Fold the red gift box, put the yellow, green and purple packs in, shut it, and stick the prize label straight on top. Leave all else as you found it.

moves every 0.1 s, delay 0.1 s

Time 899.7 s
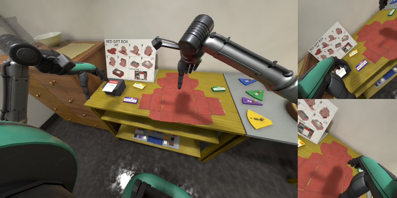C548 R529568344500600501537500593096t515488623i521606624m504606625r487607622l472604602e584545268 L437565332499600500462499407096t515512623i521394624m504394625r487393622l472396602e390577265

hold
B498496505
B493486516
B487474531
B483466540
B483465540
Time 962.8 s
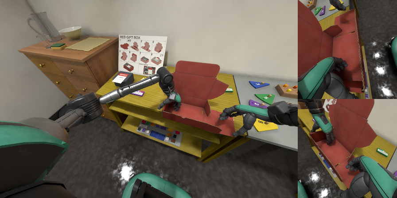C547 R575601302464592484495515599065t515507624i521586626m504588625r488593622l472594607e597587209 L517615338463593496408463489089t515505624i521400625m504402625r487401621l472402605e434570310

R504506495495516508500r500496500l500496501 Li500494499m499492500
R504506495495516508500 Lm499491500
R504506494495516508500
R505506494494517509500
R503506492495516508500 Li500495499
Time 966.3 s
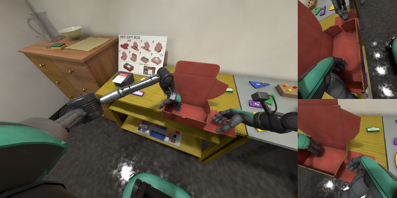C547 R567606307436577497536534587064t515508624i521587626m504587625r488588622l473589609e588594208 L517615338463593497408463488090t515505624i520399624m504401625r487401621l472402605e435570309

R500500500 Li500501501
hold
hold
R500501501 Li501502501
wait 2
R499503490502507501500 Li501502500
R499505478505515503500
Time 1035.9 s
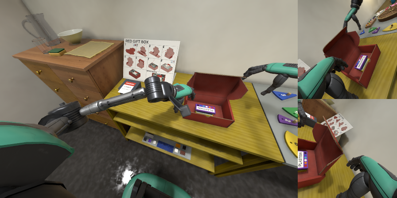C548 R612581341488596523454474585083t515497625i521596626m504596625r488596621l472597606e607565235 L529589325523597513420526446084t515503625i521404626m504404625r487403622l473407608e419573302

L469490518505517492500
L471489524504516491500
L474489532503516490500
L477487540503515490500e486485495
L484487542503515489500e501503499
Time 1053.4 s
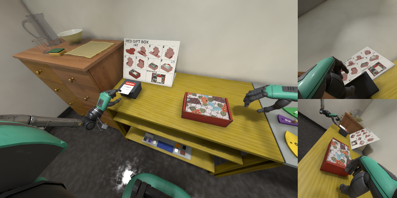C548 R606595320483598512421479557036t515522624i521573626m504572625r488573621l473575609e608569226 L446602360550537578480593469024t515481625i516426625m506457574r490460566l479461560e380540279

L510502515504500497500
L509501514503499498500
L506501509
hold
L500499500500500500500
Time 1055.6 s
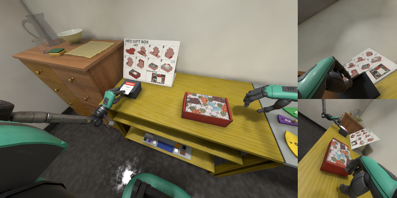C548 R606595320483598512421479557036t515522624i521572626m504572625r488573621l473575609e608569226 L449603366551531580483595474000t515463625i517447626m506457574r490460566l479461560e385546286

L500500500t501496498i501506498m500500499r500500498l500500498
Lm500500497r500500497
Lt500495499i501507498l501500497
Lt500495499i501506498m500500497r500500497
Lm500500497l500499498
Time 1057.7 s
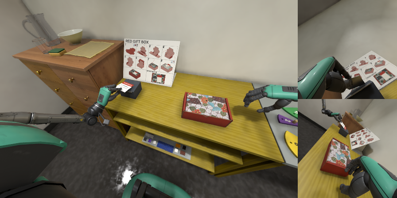C548 R606595320483598512421479557036t515522624i521572626m504572625r488573621l473575609e608569226 L447592362551531580483595474000t515462625i517450625m506457569r490459561l479460555e380540280

L513478487500501500500
L528484487499502501500
L541489487497502502500
L550494487497503502500t501494498
L555495488497503502500
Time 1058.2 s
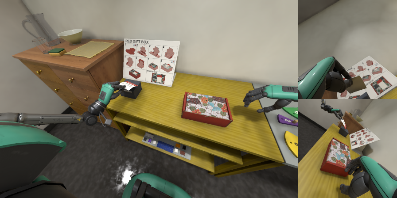C548 R606595320483598512421479557036t515522624i521572626m504572625r488573621l473575609e608569226 L459584355552535578481594471000t515462625i517450625m506457569r490459561l479460555e378535275

L557496488497503502500
L558495488496503503500
L557496487497503503500e518515527
L557495487497503503500
L557495487497502502500
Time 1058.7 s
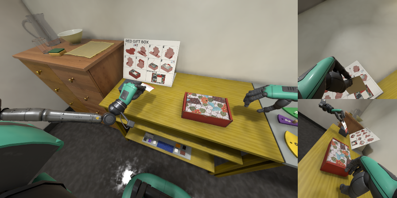C548 R606595320483598512421479557036t515522624i521572626m504572625r488573621l473575609e608569226 L488582349554541574475591467000t515462625i517450625m506457569r490459561l479460555e384542285

L557497486496502502500
L556498485498501500500e537522532
L555500482500500499500e543523532
L554502479502498497500e551529529
L554503478502496495500e557534523
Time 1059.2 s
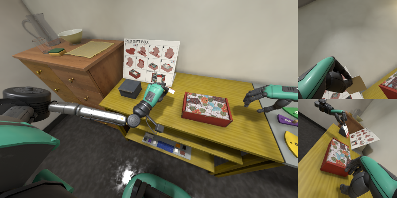C548 R606595320483598512421479557036t515522624i521572626m504572625r488573621l473575609e608569226 L513582343554545571474589464000t515462625i517450625m506457569r490459561l479460555e401552301

L554504476503495493500e561536516
L553504475503495493500e564535509
L553505474503495494500e565533502
L553506475503495494500e565531495
L552506476503495493500e564527489
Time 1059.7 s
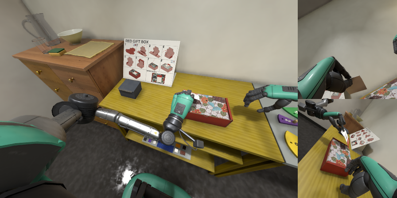C548 R606595320483598512421479557036t515522624i521572626m504572625r488573621l473575609e608569226 L543584330552536578487593466000t515462625i517450625m506457569r490459561l479460555e431569308

L548508479503495494500e559522484
L536512485502497495500e544516484
L524517493
L511523499501500499500
L504523503502500499500
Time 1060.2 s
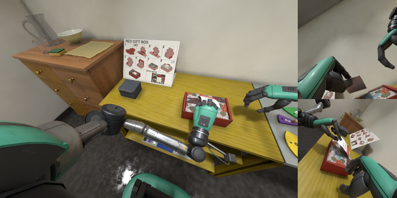C547 R606595320483598512421479557036t515522624i521572626m504572625r488573621l473575609e608569226 L560589323550529582496595469000t515462625i517450625m506457569r490459561l479460555e456580302

L500523502504500498500
L500519500505499497500
L500512499
L500504499501500499500
hold
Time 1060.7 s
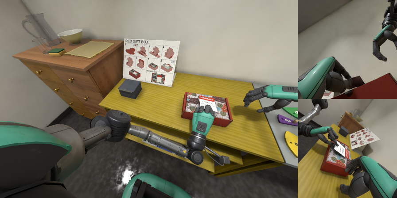C548 R606595320483598512421479557036t515522624i521572626m504572625r488573621l473575609e608569226 L562599324550522584500597475000t515462625i517450625m506457569r490459561l479460555e460584297

hold
hold
R486500509498496497500 L500499501t502486495i501509497
R471500519497493494500 L500499502t504476490i504519491m500499499r500500499
R462500526496491492500e491494530 L500500503t505468484i506528485m500499498r500499498l500499498
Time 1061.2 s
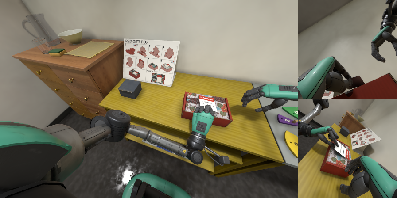C547 R603595322485598510418482555036t515522624i521572626m504572625r488573621l473575609e608569228 L562599324550522584500597475000t515461624i517450625m506457569r490459561l479460555e460583297

R463500525495492492500 L499500503m500500497r500500497
R464500524495492493500 L500500502i506529484m500500497r499499497l500500498
R464500523496491493500 L500499502t505471485m500500497l500499498
R466503522497492492500 Lr500499498
R468505519497493492500 Lm500499498r500499498
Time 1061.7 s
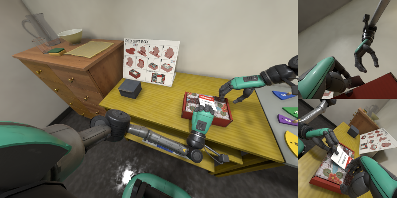C548 R585595334498600501410497543036t515522624i521572626m504572625r488573621l473575609e601565244 L562599325550522584500597475000t515459624i517450625m507456564r490458557l478458552e460583297

R472508515497494492500
R476510512497494493500
R483513508498496495500
R489515504499498497500
R496515501
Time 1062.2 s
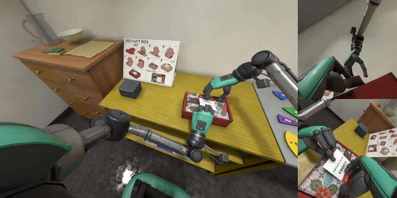C548 R574600340509599496407510534036t515522624i521572626m504572625r488573621l473575609e593563255 L562599325550522584500597475000t515459624i517450625m507455563r490457556l478458551e460583297

R499513500
R501510499
R501510499
R502509499i500504501m500502501
Rm500503501
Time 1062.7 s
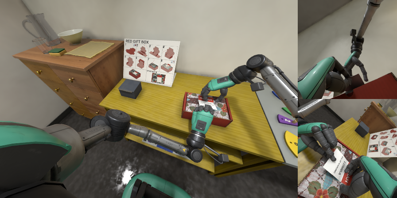C547 R573603341509600497406509534033t515522624i521569625m504570624r488573621l473575609e592564255 L562599326550522584500597475000t515459624i517450625m507455563r490457556l478458551e460583298

Ri500505501
Ri501506501m500504502
Rm500505502
Ri501507502 Lt503485494i503516493
Rm500505502 L500499500t501500500i500501500
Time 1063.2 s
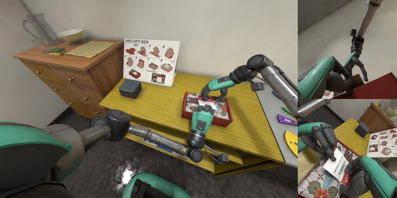C547 R573603341509600498406509534033t515522624i521570625m504571624r488573621l473575609e592565255 L562599325550522584500597475000t515459624i517450625m507455563r490457556l478458551e460583298

Ri500508502m500505502 Lt500501500i500499500
Rm500505502 L501499500t500501500i500498500
Ri500508501m500506502 L501499500t500501500i500498500
Ri500508501 L500498501t501502500i500497500
Ri500509501 Lt501509500i499490500m500502503r500500503l500502502
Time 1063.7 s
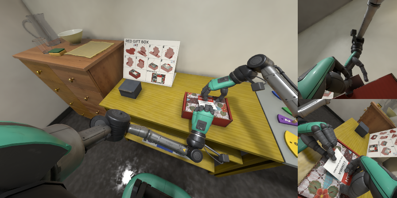C547 R573603341509600498406509534034t515522624i521571625m504572625r488573621l473575609e592564255 L562598325550522584500597475000t514462624i517448625m507455563r490457556l478458551e460583298

Lt501513499i498488500m500501504r500501504l500501503
Ri500509501 Lt501513499m500501507r500502507l501502505
Lt501510499l500501503
Ri500510501m499506502 Lt501506500r500500503
L501501500m500500502r500500502l500500502
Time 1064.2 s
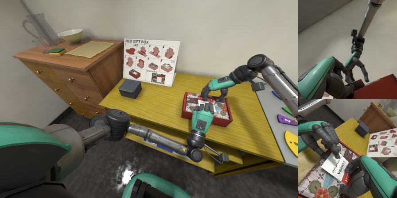C547 R573603341509600498406509534035t515522624i521571625m504572625r488573621l473575609e592565255 L562598326550522584500597475015t515476623i515435625m507457570r490459563l478460556e460583298

Lt501502501m500500502r500500502
L499502497m500500502e502498501
Ri501510501 L498502493t501501501m500500502r500500502l500500502
L498501490m500500502r500501501
Ri501511501 L497501488t501499500
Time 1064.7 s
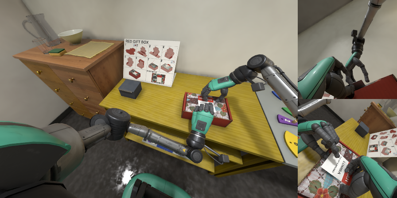C547 R573603341509600498406509534035t515522624i521571625m504572625r488573621l473575609e592565255 L561598325550522584500597475017t515478625i515435625m507457573r490459566l478460559e460582299

Rm500506503 L495500483t502497500l501501501
L493498479t502495500m499500501
Ri499507501 L490496478499501501500t503494499
L485495482499502502500t501495499
Ri499504501 L477493493496506506500t499496500
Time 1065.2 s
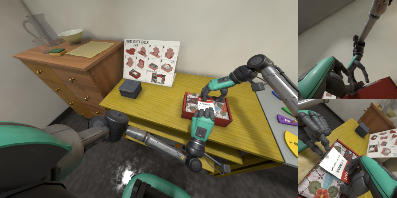C547 R573603341509600498406509534038t515522624i522577626m504574626r488573621l473575609e592565256 L558597317550522584499597475013t516474625i515435625m506457574r490460566l479461560e458584298

Ri499503501 L469490503494509510500t499498500e454480523
Ri499502501m500504502 L463487509492511512500e445470526
L462487510492512513500e442465521
Ri499502500 L462487511492512513500e439462514
Ri499501500m500504501 L465488510493511511500e443462507
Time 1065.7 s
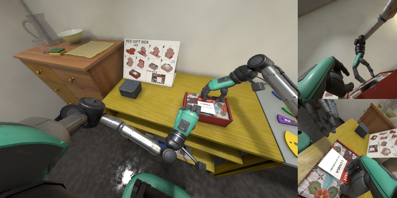C547 R573602341508600498406509534038t515522624i522576626m504573626r488573621l473575609e592565255 L542592317557541571476591466010t515471624i515435625m506457574r490460566l479461560e436574307

L477492507495507507500
Ri498500500
Ri498500500
Ri498499500
hold
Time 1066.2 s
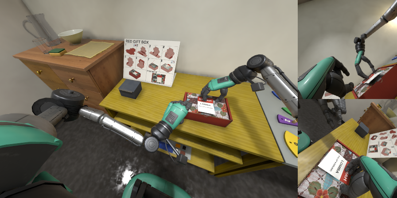C547 R573603341508600498406509534037t515522624i521575626m504573625r488573621l473575609e592565255 L534590319559550563466587464010t515471624i515435625m506457574r490460566l479461560e420563309

Ri499498500
hold
Ri499497500 L501501502
hold
Ri500497500 L501501502
R503510499i500496500m501504501 L501501502
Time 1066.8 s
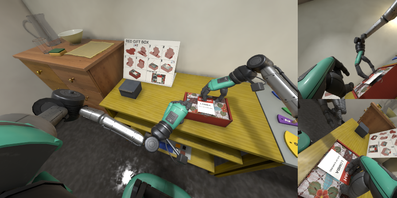C547 R573603341508600498406509534037t515522624i521575625m504573625r488573621l473575609e592565255 L534590319559550564466587464010t515471624i515435625m506457574r490460566l479461560e420563309

hold
hold
R502500498i500496500
R501492496
R498488490
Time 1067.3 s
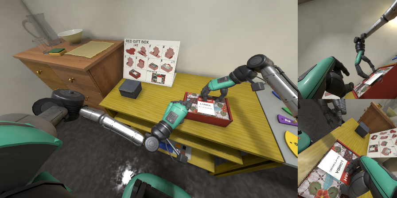C548 R573602340509600497406510534036t515522624i521571625m504575626r488573621l473575609e592564255 L534590319559550563466587464010t515471624i515435625m506457574r490460566l479461560e420563308

R494490483i500501500m500498500
R492497478i500502500m499497499
R493504479m499497499
R496510486
R499513494m500499500
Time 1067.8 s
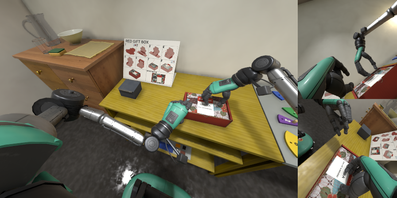C548 R570600332510599497407511534036t515522624i521572625m504573625r488573621l473575609e596568248 L534590319559550564466587464010t515471624i515435625m506457574r490460566l479461560e420563308

R501510498
hold
R500496499
R498490497
R495488491e507497494 Li501500500
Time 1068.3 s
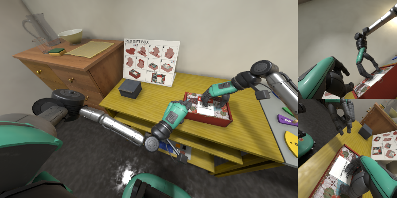C548 R570602331510599497407510534035t515522624i521572625m504573625r488573621l473575609e597569246 L534590319559550563466587464010t515471624i515435625m506457574r490460566l479461560e420563308

R493492483
R493500480 Li500501500
R495506482 Li499500500
R498511489
R500512495
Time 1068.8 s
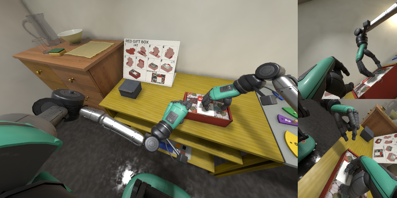C548 R567601323510599497407511534035t515522624i521572625m504573625r488573621l473575609e600570241 L534590319559550563466587464010t515471624i515435625m506457574r490460566l479461560e420563308

R501509499
R500505500
hold
R501503500
Ri501502500
hold
Rm500501501
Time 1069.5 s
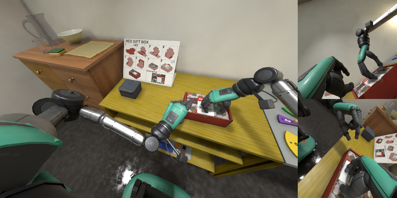C548 R567603323510600497407510534035t515522624i521572625m504572625r488573621l473575609e600572239 L534590319559550564466587464010t515471624i515435625m506457574r490460566l479461560e420563308

R501496499t500494500i500508501m500507501r500505500l500506500 L496499502498500501500t500506500i500495500
R503484499t500489500i500515500m500513501r500511500l501508500 L487499506497501503500t500511500i500489500
R507473497500501501500t500485500i500517500m500518500r500514500l500514500 L480498509496502504500t500514500i500486500
R512471493501503502500i500509500m500511500r500511500 L476498510495502504500
R522476488503505504500m500504500 L476497509495502505500t500506500
R533482482504508507500l500501500 L477497509495502505500e473478491
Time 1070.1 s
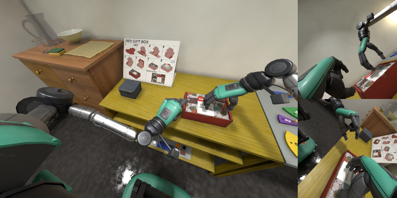C548 R570595321508600497407509536066t515508625i521589626m504589626r488587621l472589609e602569238 L527590322558556559461583460030t515484624i515422626m506457574r490460566l479461560e411558306

R542486478505511510500 L483498508496501504500
R545488476506512511500 L491499504
R545488475506511511500
R544489475506511510500
R544489476506511510500
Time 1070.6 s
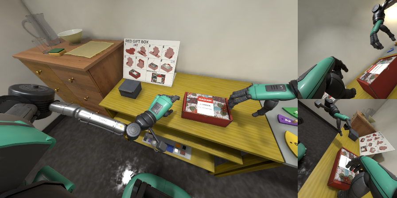C548 R589587311493600506415490551068t515506624i521589626m504588626r488589621l472590609e610568220 L520589324556562555456579456033t515486624i515420625m506457574r490460566l479461560e403552303

R544489476506511510500
R535491481504509508500
R518495490
R504499498500501501500
R499500501
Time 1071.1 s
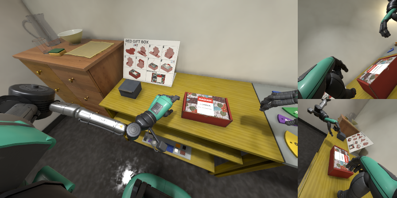C547 R606583302480597517426474562068t515506624i521589626m504588626r488589621l472590609e613566205 L520589325556562556456579456033t515486624i515420625m506457574r490460566l479461560e403552303

hold
hold
hold
R500500500
L499499499
hold
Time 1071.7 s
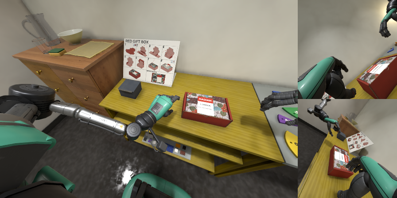C548 R606583302480597517426474562068t515506624i521589626m504588626r488589621l472590609e613566205 L520589324556562556457579456033t515486624i515420625m506457574r490460566l479461560e403552303

hold
hold
hold
hold
hold
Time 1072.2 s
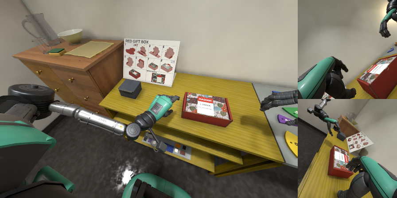C548 R606583302480597517426474562068t515506624i521589626m504588626r488589621l472590609e613566205 L520589324556562556457579456033t515486624i515420625m506457574r490460566l479461560e403552303

hold
hold
hold
hold
hold
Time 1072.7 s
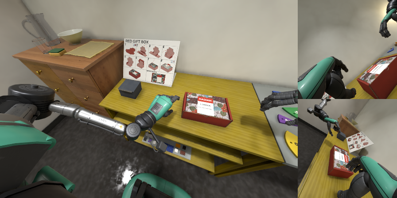C548 R606583302480597517426474562068t515506624i521589626m504588626r488589621l472590609e613566205 L520589324556562556457579456033t515486624i515420625m506457574r490460566l479461560e403552303

done
